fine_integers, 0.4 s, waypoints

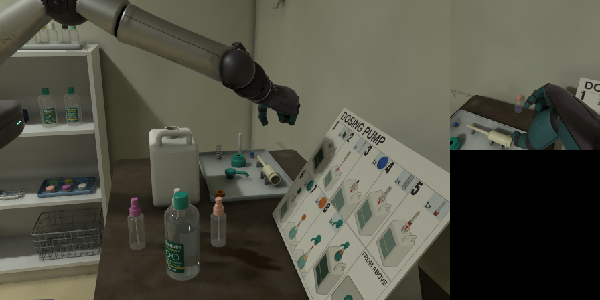R 811 16 213, 5 58 -81, 98 11 14, 30, tips 15 16 124, 15 78 125, 6 44 74, -10 40 66, -22 39 59. Base. Camera 613 -925 475, 7 94 -34, 100 -7 1
81092,1621,21324,-17524,-20401,-7055,3019,1514,1571,12416,1499,7815,12545,583,4366,7387,-995,4025,6592,-2158,3948,5937,0,0,0

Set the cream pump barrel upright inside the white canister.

81065,1474,21344,-17516,-20387,-7077,3077,1440,1566,12416,1463,7813,12492,579,4367,7398,-1002,4095,6558,-2133,3951,5944,978,3176,73
